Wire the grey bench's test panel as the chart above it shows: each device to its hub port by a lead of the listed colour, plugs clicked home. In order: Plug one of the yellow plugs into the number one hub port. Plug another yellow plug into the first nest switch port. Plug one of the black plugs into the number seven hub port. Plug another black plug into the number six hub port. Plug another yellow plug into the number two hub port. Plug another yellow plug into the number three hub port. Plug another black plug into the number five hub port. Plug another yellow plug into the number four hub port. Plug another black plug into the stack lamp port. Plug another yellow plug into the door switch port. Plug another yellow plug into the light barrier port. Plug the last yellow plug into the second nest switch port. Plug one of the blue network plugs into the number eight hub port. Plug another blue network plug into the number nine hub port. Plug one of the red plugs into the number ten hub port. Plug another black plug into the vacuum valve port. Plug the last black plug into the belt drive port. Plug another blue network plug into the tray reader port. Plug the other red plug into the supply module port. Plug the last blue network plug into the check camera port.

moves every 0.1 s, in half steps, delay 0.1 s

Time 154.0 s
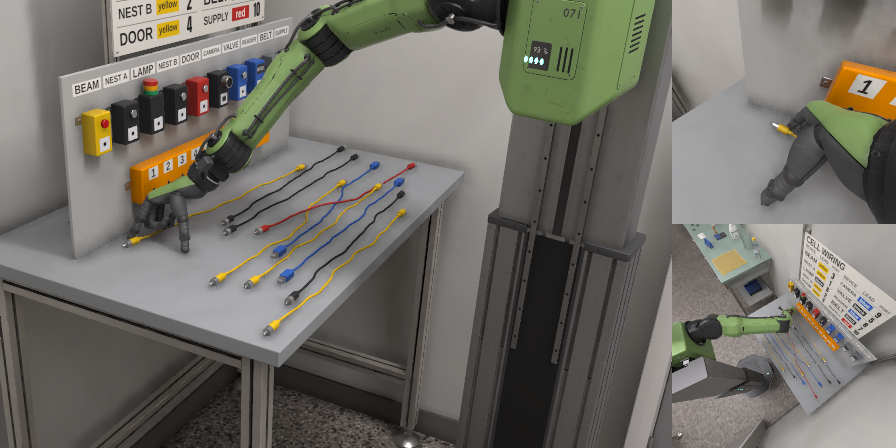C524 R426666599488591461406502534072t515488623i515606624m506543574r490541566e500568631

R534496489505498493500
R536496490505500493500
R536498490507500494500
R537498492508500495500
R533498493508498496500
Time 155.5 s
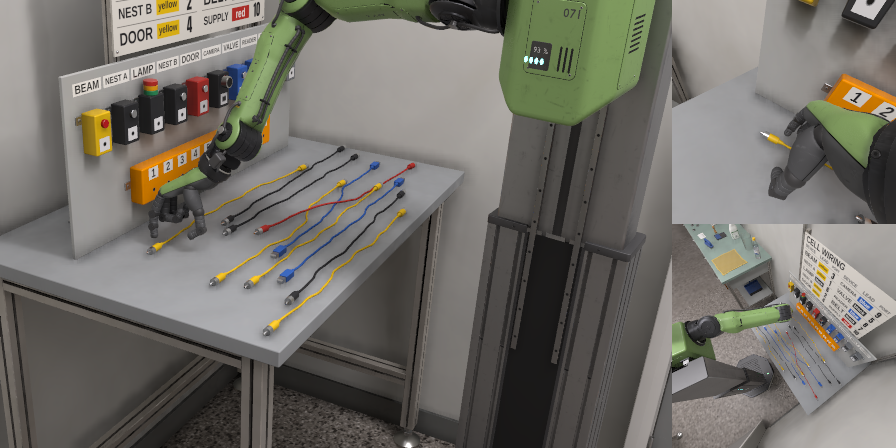C524 R432661598495596472405504530032t516516608i516582617m506543574r490541566e492554628

R489504507492498497500i501490491
R489502507492498499500t500506499i501490497
R491502507492498499500i501489500
R493504508492496497500t500505500i500495500
R495504509492496497500t500501501i500499500
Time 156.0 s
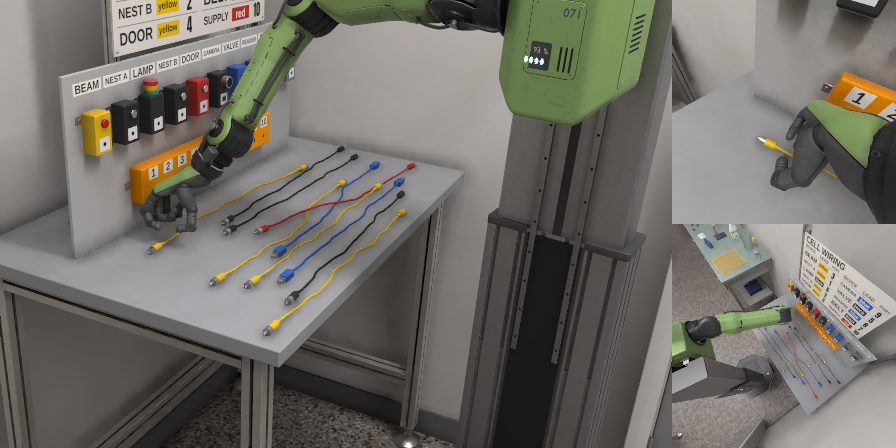C524 R430662600498594465404508527015t517526606i517567608m506543574r490541566e494557630

R495504509492498499500t500500499i501495498m500500499r500500499
R497504509490498498500t500498500i500498500m500500501r500499500
R499504508490496498500t500501499i500497499m499500500
R500504506490496498500t501510497i501491497m500500498r500500498
R502506507492498499500t500502500i500498500m500501500r500501500
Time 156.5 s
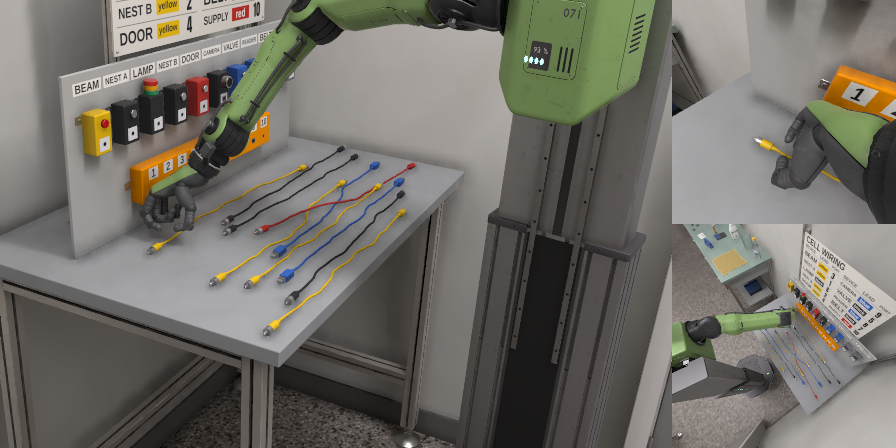C524 R429663602500591459404511524012t517527606i518565607m506543574r490540566e497561631

R500504504494498500500t500500501i499502501m500500501r500500501
R501502503t500496502i499506502
hold
hold
hold
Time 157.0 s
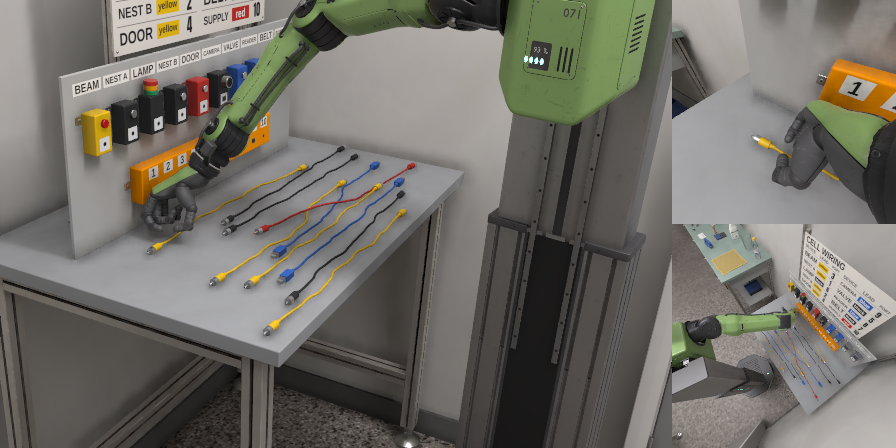C524 R429664602501589455403513523011t517528606i517566608m506543574r490540566e498563631

R501500498502504501500
R501500496502506501500
R497498490501510503500
R494498487502516505500
R495498485502518505500
R497500490502518505500
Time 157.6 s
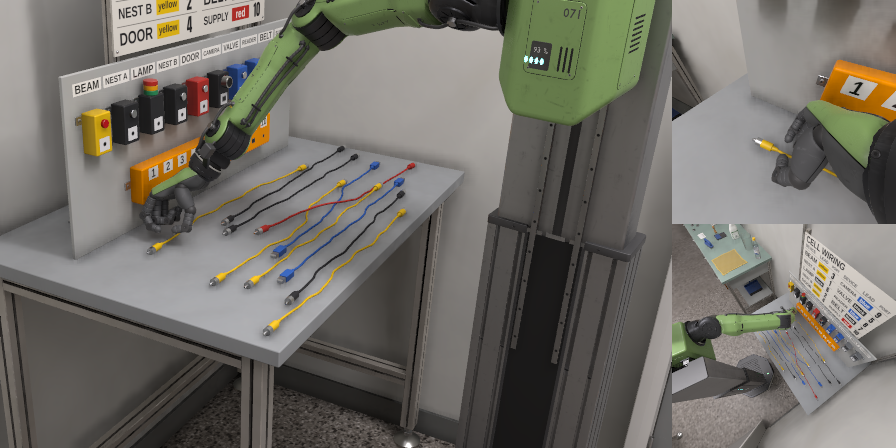C524 R428664600495590457406510532011t517528606i517566608m506543574r490540566e498563631

R497500497502514505500
R498500499501510503500
hold
hold
R500500500502500501500
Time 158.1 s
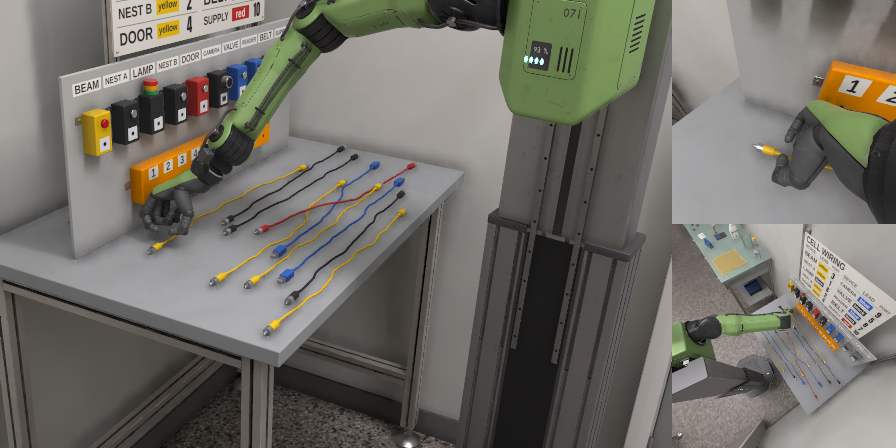C524 R427664600489590458409507540011t517528606i517566608m506543574r490540566e498563631

hold
R501500498500500500500
Rt500501500
R498504495499498502500t500504499i500496499m500500499r500500499
R495506492499496504500t500502500i500498500m500501500r500501500
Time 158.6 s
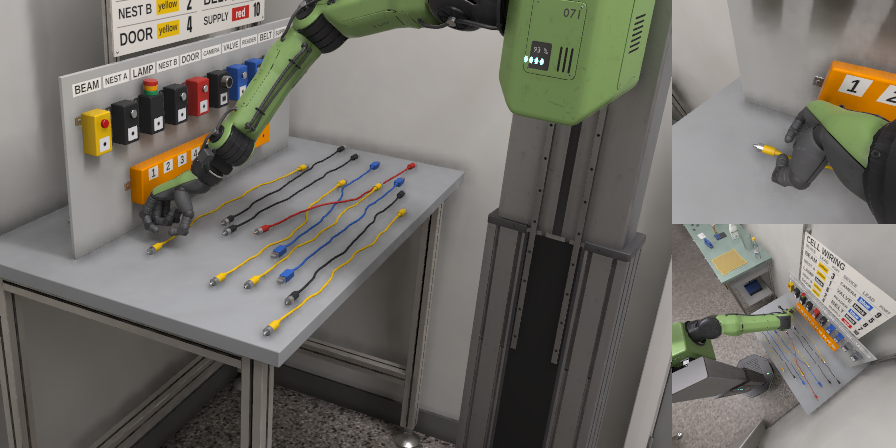C524 R427664599488590459408506540010t517529606i517565608m506543574r490540566e499564631

R494512487496494505500t501504498i501495498m500500499r500501499
R493516485496494505500t500499500i500500501m500500501r500500501
R494520483497496508500t501503499i501496499m500500499r500500499
R494522483t500498501i500501501m500500501r500499500
R496522488500500506500t500499501
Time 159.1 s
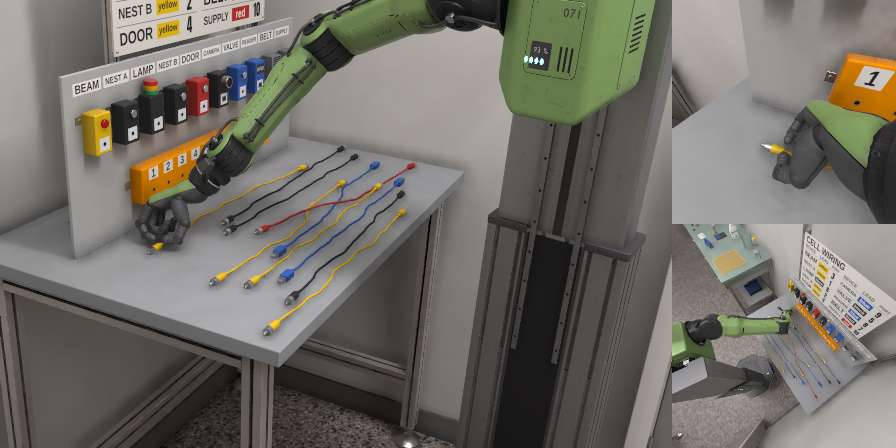C524 R425669595485589456407502536006t518532606i518562607m506543574r490540566e503574630

R498520493r500500501
R499512497499502502500
Ri499501501
Rt500504501i500496501
hold
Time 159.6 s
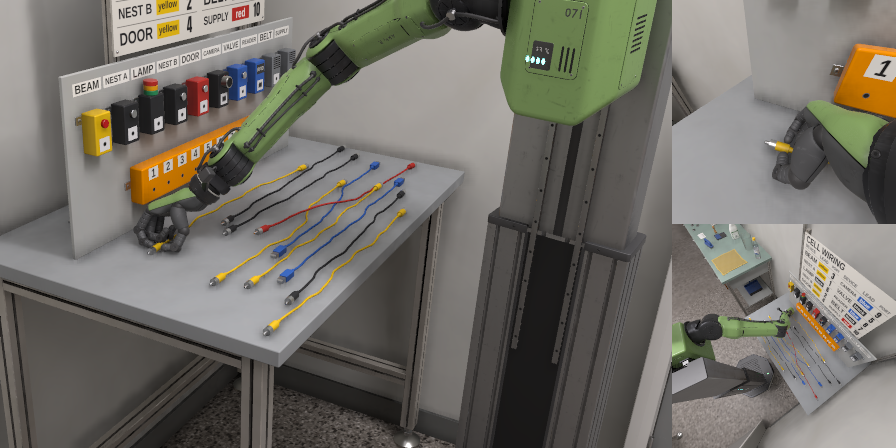C524 R425670595484588456407501537006t518532606i518562607m506543574r490540566e505578629

Ri500496501
Rt499498500i500501501
Rt500505497i501494497m500500498r500500498
Rt500512493i502488493m500500497r500500497
Rt501518490i503484491m500500497
